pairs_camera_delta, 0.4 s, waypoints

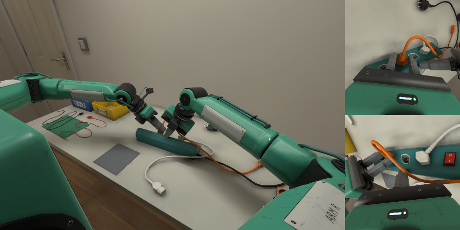R -21 78 665, -43 63 65, 77 63 -10, 0. L -52 57 728, 63 67 40, 50 4 -86, 32. Camera 468, -3 -87 -50

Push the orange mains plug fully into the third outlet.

R: position x=+1 y=+15 z=+8 rotation rx=-1.2 ry=+0.8 rz=-0.6 | L: position x=-4 y=-8 z=-2 rotation rx=+0.3 ry=+0.2 rz=+0.4 grip=+14
